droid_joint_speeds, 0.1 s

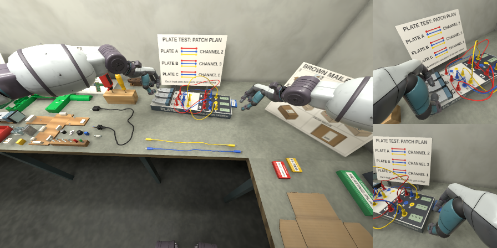R joints 121 70 -108 110 63 -30 71, 750 -288 894, 7 48 -87, 99 -10 2, 23, tips 21 27 153, 22 85 155, 9 55 93. L joints 114 57 -90 102 76 -46 43, 796 193 932, -7 -30 -95, -98 22 0, 11, tips 24 -36 133, 26 -81 135, 9 -54 92. Torso joints 405. Base. Camera 222 3 1351, 63 3 -78, 4 -100 0

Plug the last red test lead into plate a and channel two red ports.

[-0.35, -0.10, 0.12, -0.07, -0.53, 0.09, 0.47, 0.86, 0.001, 0.012, 0.000, 0.007, -0.015, 0.001, 0.000, 0.000, 0.000, 0.00, 0.00, 0.00, 0.00, 0.00, 0.00, 0.00, 0.91, 0.000, 0.000, 0.000, 0.000, 0.000, 0.000, 0.000, 0.000, 0.000, 0.000, 0.000, 0.000, 0.00]
